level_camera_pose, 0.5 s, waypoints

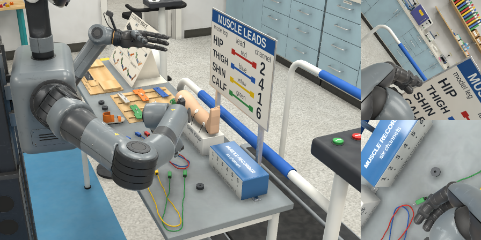R -27 775 1378, -13 41 90, 47 83 -31, 29, tips 17 24 123, 26 70 124, 6 70 124, -13 40 67. L -90 550 1720, 77 2 -63, -61 -21 -76, 96, tips 17 13 122, 29 -106 123, 6 -107 125, -18 -107 121. Base. Camera 941, 0 46 89, 100 0 0
R493694595487541590547583469029t500500500i500500500m500500500r500500500 L478638680577502437439479424096t500500500i500500500m500500500r500500500 B500500500

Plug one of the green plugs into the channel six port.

R488714595489592536596519481029 L478638680577502437438479424096
